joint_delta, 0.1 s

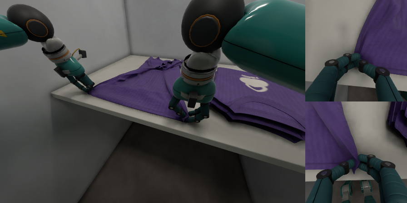R joints 56 24 -53 103 39 -106 168, 430 -50 18, 23 -9 -97, -13 -99 6, 6, tips 0 -11 142, 12 12 144, -12 13 144. L joints 37 56 -27 97 -130 80 -69, 523 354 20, 34 2 -94, -18 -98 -9, 0, tips 0 2 143, 12 1 143, -12 -8 147. Torso joints 480. Base. Head 10 38. Camera 193 15 246, 78 14 -62, 17 -99 0

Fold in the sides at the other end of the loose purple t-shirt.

R499499498497498502499498t500500501i500499501m500499501 L500500500499500499500500t500476483i500516490m500526486 B500500500
